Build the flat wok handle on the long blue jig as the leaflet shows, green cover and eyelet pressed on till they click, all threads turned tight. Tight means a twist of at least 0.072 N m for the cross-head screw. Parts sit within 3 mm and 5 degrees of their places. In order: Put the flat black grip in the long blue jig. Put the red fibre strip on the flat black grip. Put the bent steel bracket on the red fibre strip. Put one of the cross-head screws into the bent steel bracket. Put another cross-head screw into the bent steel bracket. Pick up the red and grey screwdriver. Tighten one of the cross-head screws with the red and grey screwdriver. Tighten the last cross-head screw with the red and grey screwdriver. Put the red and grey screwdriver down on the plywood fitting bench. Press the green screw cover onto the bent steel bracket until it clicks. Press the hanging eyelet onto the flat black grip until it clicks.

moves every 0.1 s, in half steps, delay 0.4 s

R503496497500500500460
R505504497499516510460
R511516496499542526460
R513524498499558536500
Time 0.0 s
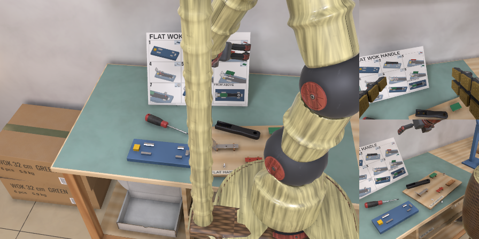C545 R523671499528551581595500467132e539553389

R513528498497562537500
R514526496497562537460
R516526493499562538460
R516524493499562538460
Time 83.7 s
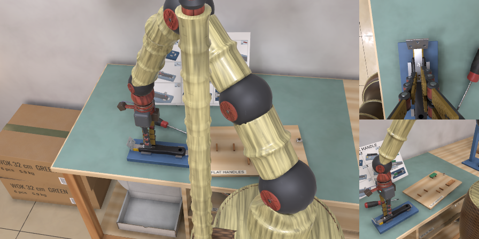C545 R455757481497600501520500598009e498603433

hold
hold
hold
R501498498
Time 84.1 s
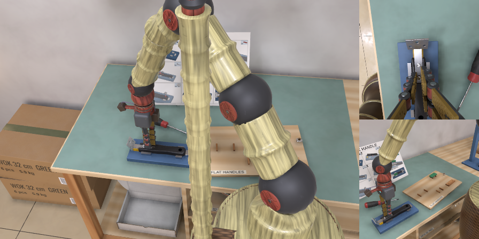C545 R455758481497600501520500598009e498603433

R500500497
R500502497
R501500498
hold
hold
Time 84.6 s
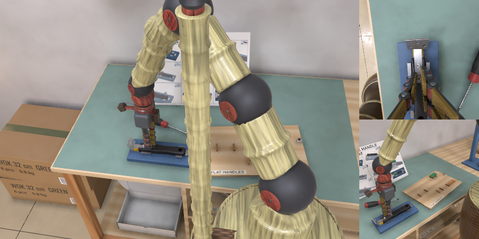C545 R455758481497600501520500598009e498604433

R501498498500500500510
R501496498
hold
hold
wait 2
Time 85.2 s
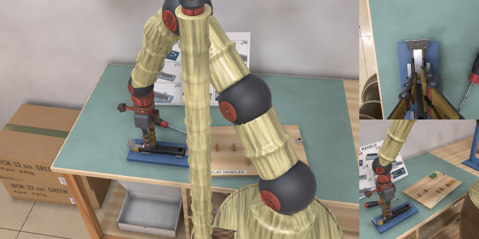C545 R455758481497600501520500598009e497604433

hold
R501466498500498500535
R502440501500492500500
R502440513502474501500
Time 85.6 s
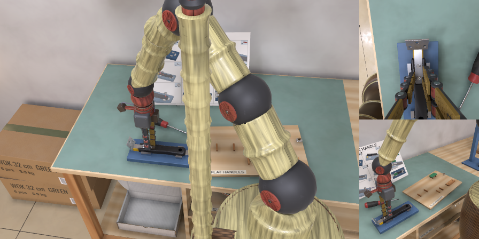C545 R455758481497600501520500598018e497604433

R503462521500456500500
R503478531500440500500
R502488535501432498500
R503490537501428498500
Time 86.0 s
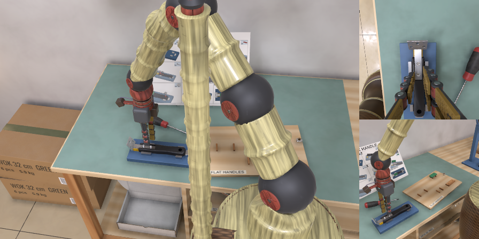C545 R455750482497600501511499599022e501599430

R503490534501428498500
R503490534498428499500
R503490534498428499500
R504492535494430500500
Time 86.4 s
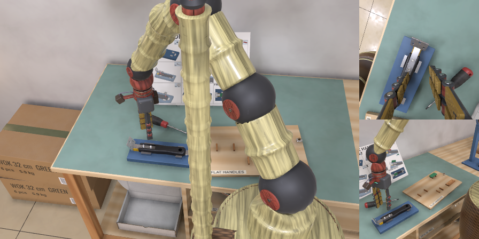C545 R455747489497600500469499595051e502600432

R503496534490432499500
R503496534486432498500
R504498532484432497500
R504498532481434494500
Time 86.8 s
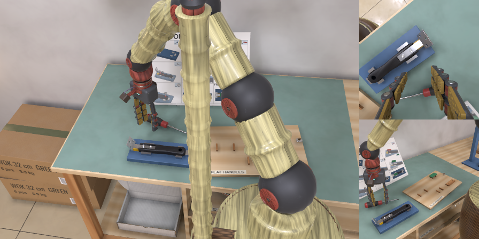C545 R455745497499600496420502561054e502604438

R503500531477434493500
R503502531472436492500
R505504531469436490500
R505504531469436487500
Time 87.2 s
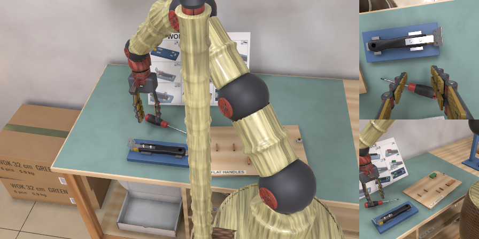C545 R456745504505599486402507520054e500610444

R505504531468438489500
R505504531468438489500
R507506529468438489500
R505508528469440487500
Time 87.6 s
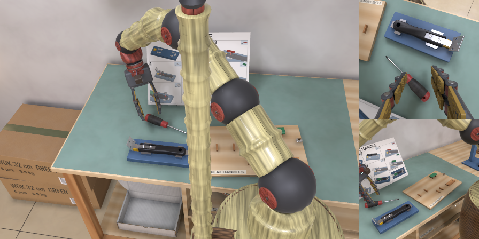C545 R456747513525592470408513463054e492632457

R505512525473446488500
R505526512482464490500
R507538501491482495500
R507528495
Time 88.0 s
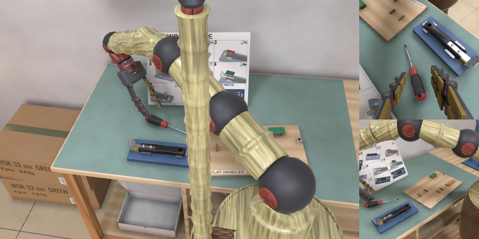C545 R457748520547581465435505424054e484659463

R505508494501498498500
hold
hold
hold
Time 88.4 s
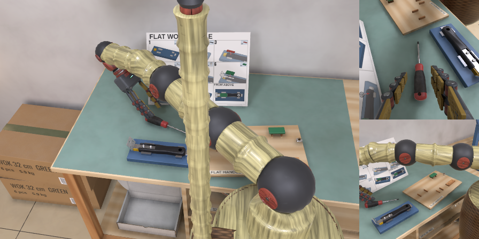C545 R457755523556576466449499414054e481679464

hold
R509514489
R510532485
R509538486
R505530491
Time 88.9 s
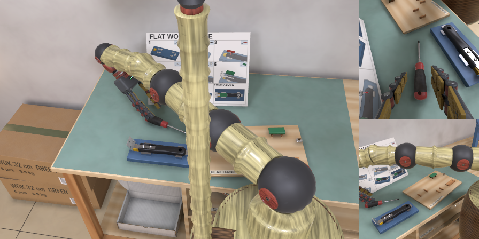C545 R456755523557575467450500414054e480681464

R506528492
R506524492
R506512492
hold
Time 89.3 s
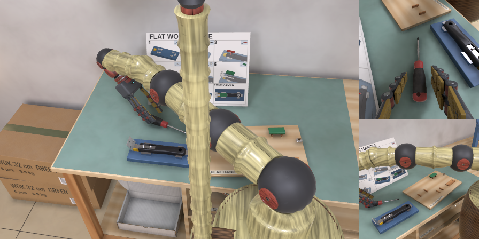C545 R457762522557575467449500414054e480684464

hold
R508498491500500500460
R508494491500500500460
R508494491503500500460
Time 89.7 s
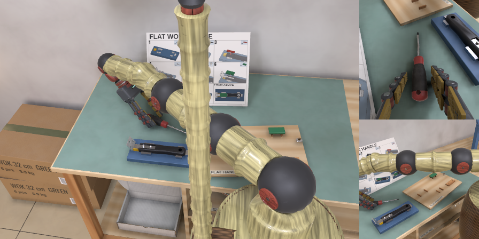C545 R457766522556575467450500414054e480689464

hold
hold
R505494494500500500460
R507494495500500500460
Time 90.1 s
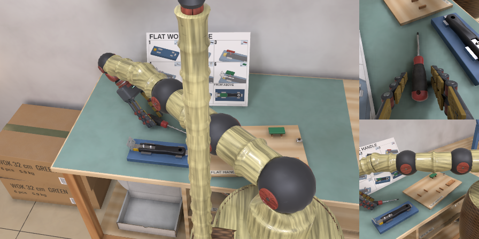C545 R457766522556575466449499414054e481689464

R506494492500500500462
hold
hold
hold
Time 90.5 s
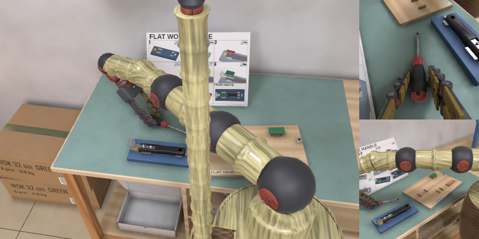C545 R457765522556576467449500414038e480686464

R508466491
R505438488499498502500
R491422479497490510500
R478426463490482518500
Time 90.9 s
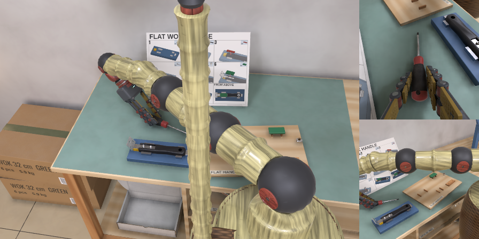C545 R457765522556576467449500414033e480687464

R464422446483468530500
R455422433476458540500
R454416427473452545500
R462416431473452545500
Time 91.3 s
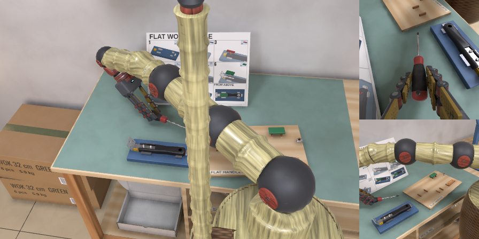C545 R456756521555577467452497412032e480672463

R470418436471452546500
R478420439470452545500
R487426444471452544500
R493430450473452545500
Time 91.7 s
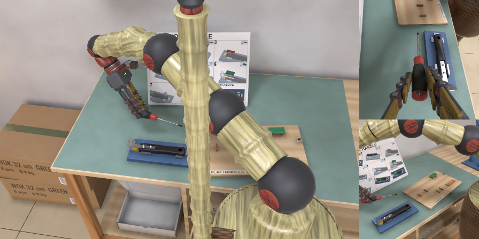C545 R446738506541586469489471405032e483635451

R499438455471452546500
R505446463471450546500
R512456471470450545500
R514464478471452544500
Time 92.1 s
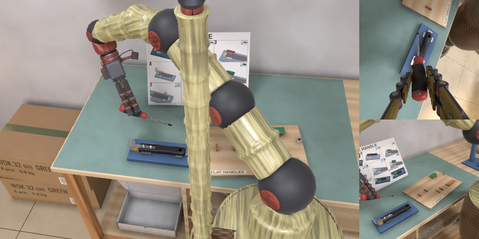C545 R442724495526590464529457414032e488621445

R517474486473452545500
R521484491473450545500
R523494498473450545500
R519500503474454543500
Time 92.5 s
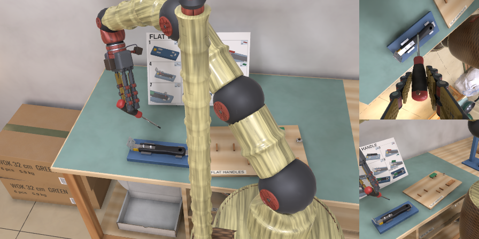C545 R443713486511587452571460442032e496612442

R516510506477462536500
R512520505482470527500
R509534502490482515500
R504538498
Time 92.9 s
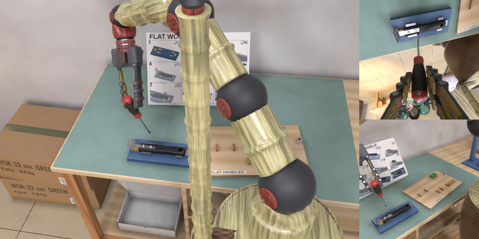C545 R447710484504578438596480481032e499614447

R503522497500498503500
R503504497
hold
hold
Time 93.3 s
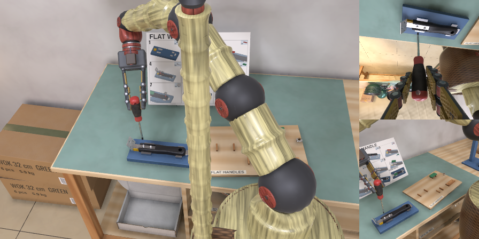C545 R449717486504569428600500505032e498624455

R501504496501502498500
R502508494
R502504494
R503498497
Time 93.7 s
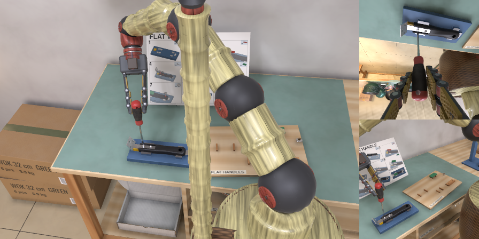C545 R449719486503570428600501505032e498624455

hold
hold
R503500497
R503504497
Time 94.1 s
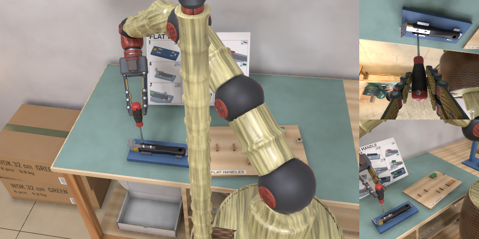C545 R449720485503570429600500504032e498624455

R503506497499500502500
R501504498
R503502497
hold
hold
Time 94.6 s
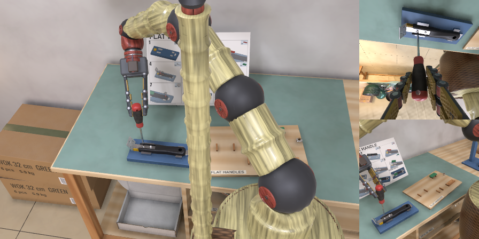C545 R449722485503570429600501505032e498625455

R501500496511500499500
R501500496521500500500
R502500494526500501500
R501500496526500501500
R500500497527500502500
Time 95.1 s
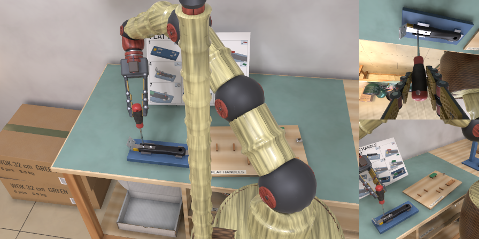C545 R449722486503570428600501504032e498625455

R500500497527500502500
R501498496526500504500
R501498496526500504500
R501498496526500504500
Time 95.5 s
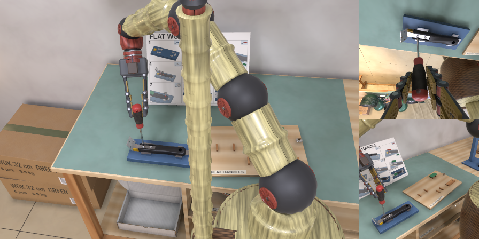C545 R450721485503580440600500504033e499617449

R500498494526500504500
R500498494526500504500
R500498494526500504500
R500496494526500504500
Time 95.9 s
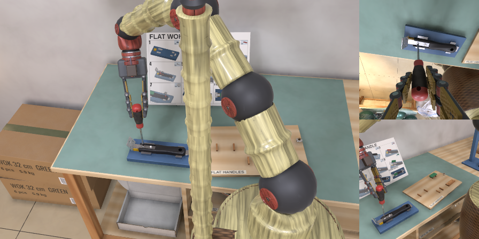C545 R450721484502590457600500505032e502605439

R500496494526500504500
R500496494526500504500
R500496494526500504500
R500496494526500504500
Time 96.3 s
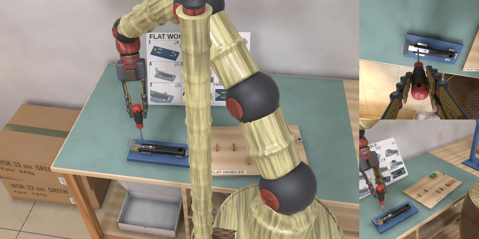C545 R450720484502596471600499505032e504600432

R500496494525500505500
R500496497517500504500
hold
hold
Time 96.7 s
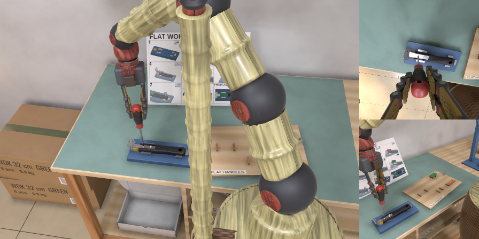C545 R449720483502599488600499505032e506594424

R501502496
R502506491502508501500
R502506491502546501500
R502506494499586502500
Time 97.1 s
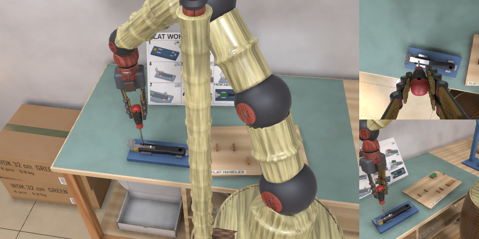C545 R449720482501600500600499505031e508591419

R503506497497606503500
R503506497499612502500
R503506497499612502500
R501506496499610502500
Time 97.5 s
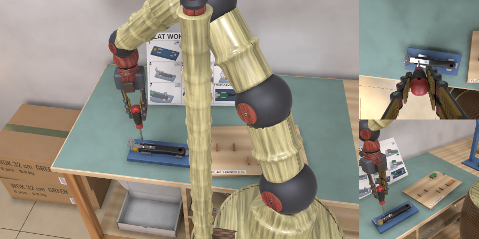C545 R449720482501600501600499490031e508590418

R503506497500610500500
R503506497500612500500
R503506497502612501500
R503506497502612501500
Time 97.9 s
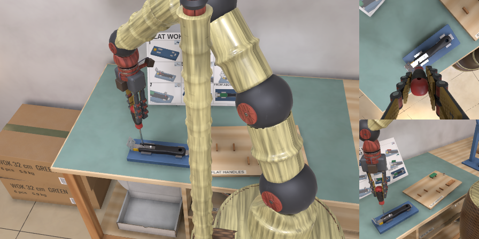C545 R449720482500600500562500422031e508591419

R503506497500612500500
R503506497500612500500
R503506497500610500500
R504506495500610500500
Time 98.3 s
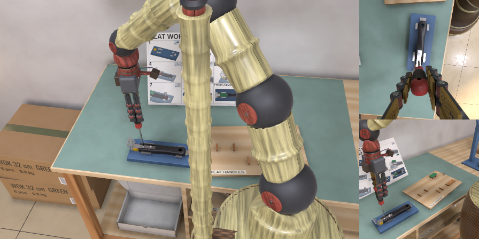C545 R449720482500600500474500403031e508591419

R504506495500612500500
R504506495500612500500
R504506495498612499500
R504506495498610499500
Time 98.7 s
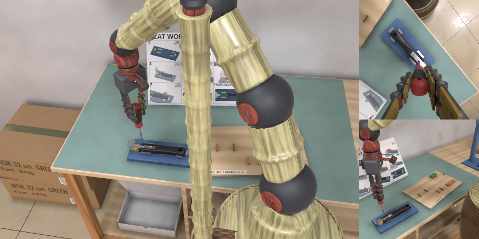C545 R449720482500600500412500453031e508591419

R504506495498610499500
R504506495500612500500
R504506495500612500500
R504504495497612500500
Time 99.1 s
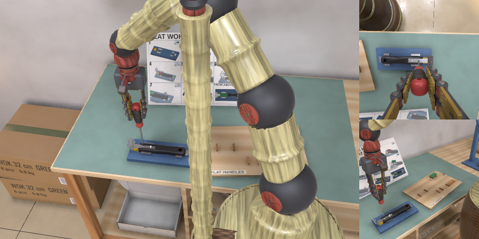C545 R449720482500600500406500534031e508591418

R503504497497612500500
R501504496498604499500
R502504494500564500500
R502504494500524500500
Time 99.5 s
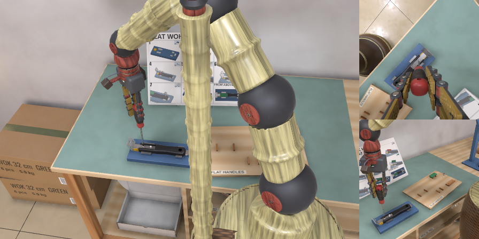C545 R449720482500600501461499592031e508591418

hold
hold
R504494495499500502500
R504486495499492502500
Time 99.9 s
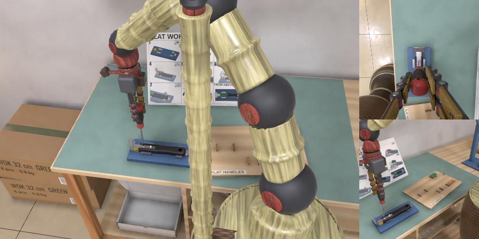C545 R449720482500600501519499598031e508591418

R503484497499454502500
R501488498500414500500
R503494497500394500500
R501496496500390500500
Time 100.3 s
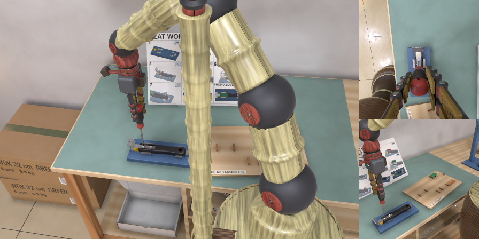C545 R449720482500600500520500598031e508591418

R501496498500390500500
R501496498500392500500
R503496497500392500500
R503496497502390501500
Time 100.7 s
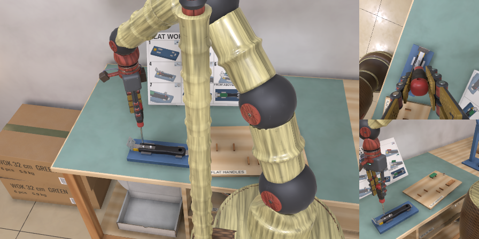C545 R449719482500600500466500594031e509590418

R503496497502390501500
R501496498500390500500
R501496498500390500500
R501496498500390500500
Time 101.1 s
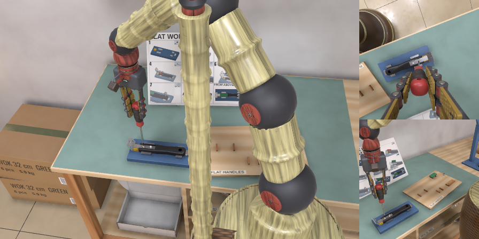C545 R449719482500600500405500530031e509590417

R501496498502390501500
R501496498502390501500
R503496497500390500500
R503496497501390498500
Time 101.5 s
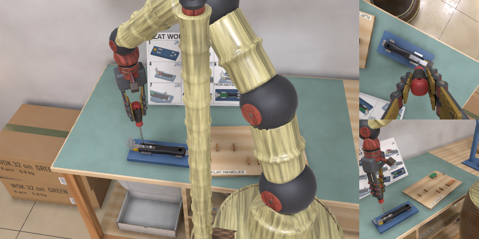C545 R449719482500600500413500450031e509591418

R501496498503390500500
R500496497502390501500
R503494497500390500500
R503494497500390500500
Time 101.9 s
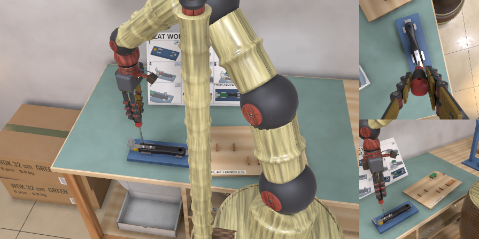C545 R449719482500600500478500402031e509591417

R501496498500390500500
R501496498500390500500
R501496498502390501500
R503496497502398501500
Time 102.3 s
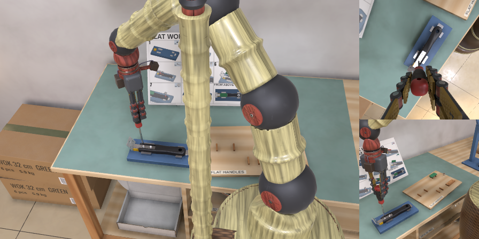C545 R449719482500600500548500412031e509591417

R503496497500436500500
Re488494511
hold
R503496497500500500500
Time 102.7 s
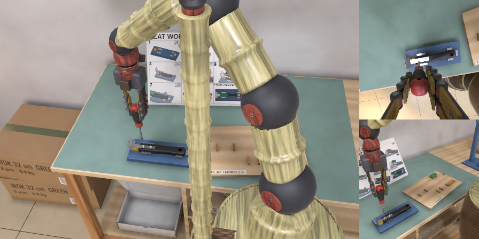C545 R449719482500600500597500476031e509591417

hold
R503496497
R500506497
R500514497502506501500
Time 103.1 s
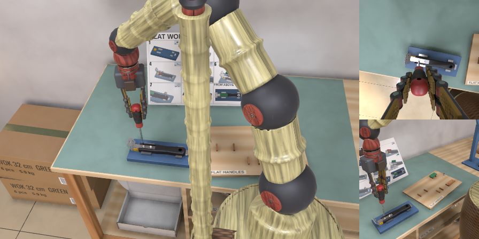C545 R449719482500600500600500504031e509591417

R503510497502544501500
R503506497500586500500
R503506497500606500500
R503504497500610500500
R503504497499612502500
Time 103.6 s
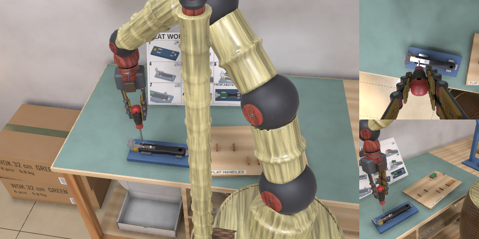C545 R449720482500600500600500499031e509591418

R503504497499612502500
R503504497500612500500
R503504497500610500500
R503504497499610502500
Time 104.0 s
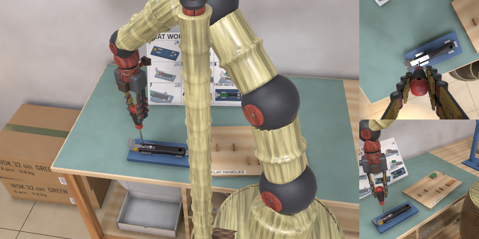C545 R449720481500600501577501437031e509592418

R504504498499612502500
R503504497499612502500
R503504497500612500500
R503504497500610500500
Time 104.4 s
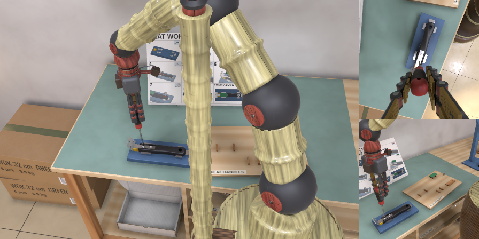C545 R449720481500600501495501400031e509592418

R503504497500610500500
R503504497500612500500
R503504497500612500500
R503504497499610502500
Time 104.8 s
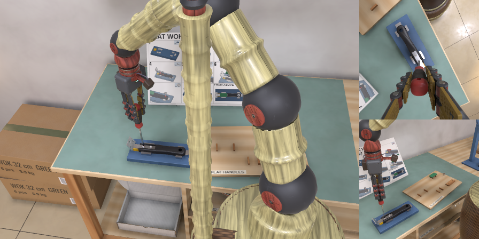C545 R449720482500600501423500436031e509592418

R503504497500610500500
R503502497500612500500
R503502497500612500500
R503502497500612500500
